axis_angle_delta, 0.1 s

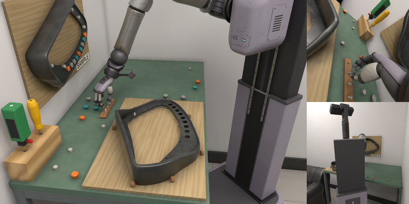R 554 -273 40, 0 0 -100, 98 17 0, 13, tips 12 27 104, 20 52 105, 6 52 105, -8 34 55. Base. Camera 880 645 583, -45 -75 -49, -85 53 -1

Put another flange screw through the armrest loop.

position: 0.0 0.0 0.0; rotation: -0.57 -0.82 -0.02 0.2; gripper: 1.3; thumb: 0.0 0.0 0.0; index: 0.0 0.1 0.0; middle: 0.0 -0.1 0.0; ring: 0.0 0.0 0.0
base: 0.0 0.0 0.0
